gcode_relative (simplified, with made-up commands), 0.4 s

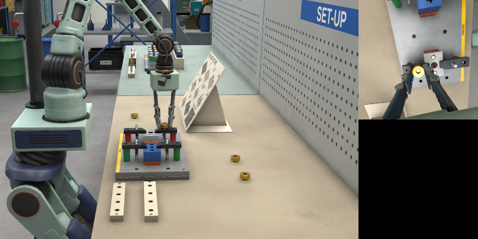R 354 167 107, 0 0 -100, -99 -11 0, 30. Base. Camera 254 -1526 630, 9 95 -29, 100 -9 1

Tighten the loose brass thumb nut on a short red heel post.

G91 G1 X0.0 Y0.0 Z0.0 A0.0 B0.0 C-5.2 S18.7
